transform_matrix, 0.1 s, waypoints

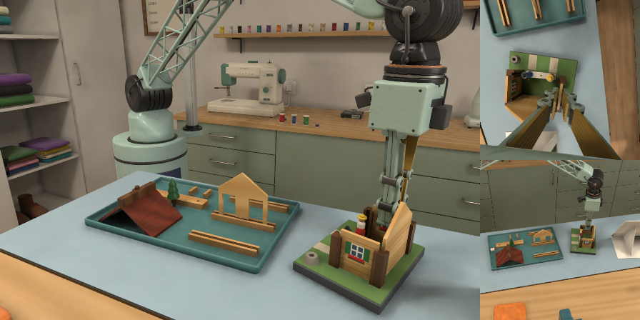R 1005 43 88, -1 0 -100, -15 99 0, 11. Base. Camera 1274 -512 382, -75 57 -32, 61 79 0
matrix: -0.988 -0.152 -0.006 1.005 -0.152 0.988 -0.002 0.043 0.006 -0.001 -1.000 0.088; gripper: 0.011
base: 0.000 0.000 0.000

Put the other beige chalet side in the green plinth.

matrix: -0.988 -0.152 0.001 1.004 -0.152 0.988 -0.007 0.044 0.000 -0.007 -1.000 0.089; gripper: 0.018
